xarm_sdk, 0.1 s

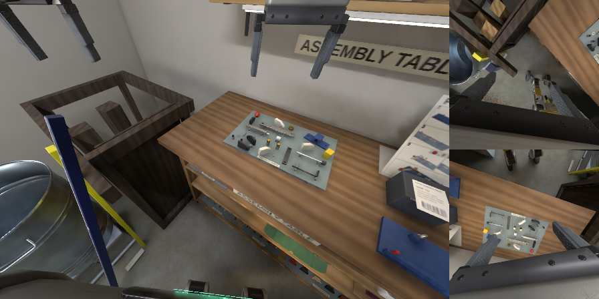R 442 -83 1233, 0 0 -100, 0 100 0, 110. L 433 363 1253, 0 0 -100, 0 -100 0, 110. Base. Head 5 48. Camera 115 8 1347, 67 6 -74, 9 -100 0
right.set_servo_cartesian([442.4, -83.0, 1233.2, -179.9, 0.2, -180.0])
right.set_gripper_position(850)
left.set_servo_cartesian([432.6, 362.7, 1253.1, 179.9, -0.3, 0.0])
left.set_gripper_position(850)
base.move(0.0, 0.0, 0.0)
head.move(5.2, 47.9)

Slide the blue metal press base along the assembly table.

right.set_servo_cartesian([446.0, -83.5, 1231.6, -180.0, 0.0, -180.0])
left.set_servo_cartesian([436.2, 362.3, 1251.6, 180.0, 0.0, 0.0])
base.move(35.7, -1.0, -2.6)
